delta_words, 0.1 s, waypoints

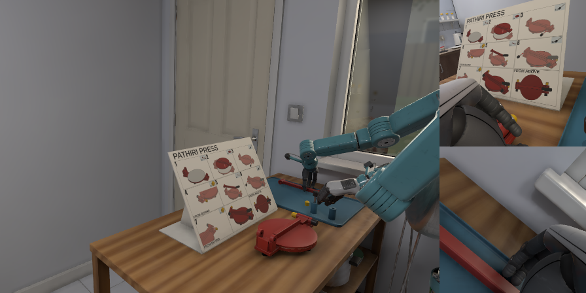R 419 445 1284, -7 100 5, 67 1 74, 25, tips 15 27 124, 21 67 125, 4 66 125. L 374 381 950, -24 82 52, 97 18 18, 5, tips 15 -33 124, 16 -62 126, 6 -44 74. Base. Camera 466, 1 21 98, 100 -4 0

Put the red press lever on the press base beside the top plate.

R down 1 tipaway 1 close 1t500501499i500500500m500500500 L tipaway 0 open 1t500501500i500500500m500500500 B500500500
